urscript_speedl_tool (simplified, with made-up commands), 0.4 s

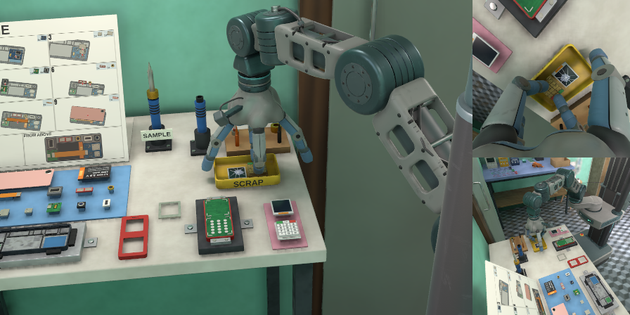R 12 671 1084, 0 100 0, -8 0 100, 20, tips 0 -20 158, 98 0 156, 0 19 158, -98 0 155. Base. Camera 705, -2 52 85, 100 4 0

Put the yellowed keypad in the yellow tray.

speedl(in_tool([0.000, 0.001, 0.012, 0.00, 0.00, 0.00]), a=5)
rq_move(247)
set_thumb([0.000, 0.000, 0.000])
set_index([0.000, 0.000, 0.000])
set_middle([0.000, 0.000, 0.000])
set_ring([0.000, 0.000, 0.000])
set_base([0.000, 0.000, 0.000])
